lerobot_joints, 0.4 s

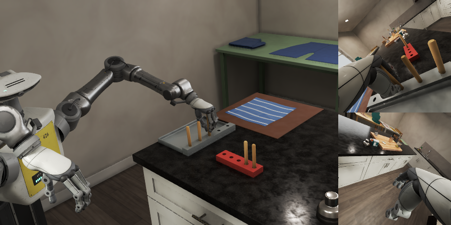R joints 73 91 -29 119 93 -94 49, 542 -383 1247, 0 0 -100, 100 0 0, 71, tips 11 7 134, 25 95 136, 6 95 135, -11 96 131. L joints 53 103 -65 107 101 -23 0, 620 539 981, 23 -8 -97, -92 29 -25, 5, tips 16 -36 134, 25 -59 135, 6 -55 135, -11 -52 132. Torso joints 654. Base. Camera 1103 -1010 1791, -36 84 -40, 93 35 -11
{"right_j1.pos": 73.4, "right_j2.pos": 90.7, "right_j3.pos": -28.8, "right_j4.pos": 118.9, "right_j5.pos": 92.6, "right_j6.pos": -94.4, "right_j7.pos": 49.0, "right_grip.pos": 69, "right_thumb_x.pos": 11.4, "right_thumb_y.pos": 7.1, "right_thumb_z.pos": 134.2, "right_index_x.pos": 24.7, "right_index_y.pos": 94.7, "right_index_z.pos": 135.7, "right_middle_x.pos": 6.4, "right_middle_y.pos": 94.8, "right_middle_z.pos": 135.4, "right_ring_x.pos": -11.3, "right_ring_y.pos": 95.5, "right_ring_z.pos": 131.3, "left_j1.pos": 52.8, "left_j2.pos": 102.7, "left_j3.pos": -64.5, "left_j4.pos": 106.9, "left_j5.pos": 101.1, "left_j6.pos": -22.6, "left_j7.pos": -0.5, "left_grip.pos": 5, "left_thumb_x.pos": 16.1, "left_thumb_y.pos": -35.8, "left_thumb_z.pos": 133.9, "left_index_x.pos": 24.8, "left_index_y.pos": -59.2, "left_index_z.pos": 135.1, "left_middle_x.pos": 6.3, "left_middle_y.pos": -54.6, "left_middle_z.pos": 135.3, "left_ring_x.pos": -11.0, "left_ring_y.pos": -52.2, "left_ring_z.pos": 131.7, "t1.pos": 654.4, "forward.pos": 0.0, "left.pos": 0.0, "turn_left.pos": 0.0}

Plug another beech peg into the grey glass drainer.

{"right_j1.pos": 73.5, "right_j2.pos": 90.6, "right_j3.pos": -28.9, "right_j4.pos": 118.8, "right_j5.pos": 92.5, "right_j6.pos": -94.6, "right_j7.pos": 49.0, "right_grip.pos": 69, "right_thumb_x.pos": 11.7, "right_thumb_y.pos": 6.8, "right_thumb_z.pos": 134.3, "right_index_x.pos": 24.7, "right_index_y.pos": 94.9, "right_index_z.pos": 135.7, "right_middle_x.pos": 6.5, "right_middle_y.pos": 94.9, "right_middle_z.pos": 135.4, "right_ring_x.pos": -11.3, "right_ring_y.pos": 95.4, "right_ring_z.pos": 131.3, "left_j1.pos": 52.1, "left_j2.pos": 102.2, "left_j3.pos": -65.0, "left_j4.pos": 106.8, "left_j5.pos": 100.4, "left_j6.pos": -21.7, "left_j7.pos": -0.2, "left_grip.pos": 7, "left_thumb_x.pos": 16.1, "left_thumb_y.pos": -34.8, "left_thumb_z.pos": 133.9, "left_index_x.pos": 24.9, "left_index_y.pos": -60.4, "left_index_z.pos": 135.3, "left_middle_x.pos": 6.3, "left_middle_y.pos": -55.7, "left_middle_z.pos": 135.4, "left_ring_x.pos": -11.0, "left_ring_y.pos": -52.9, "left_ring_z.pos": 131.7, "t1.pos": 654.2, "forward.pos": 0.0, "left.pos": 0.1, "turn_left.pos": 0.0}
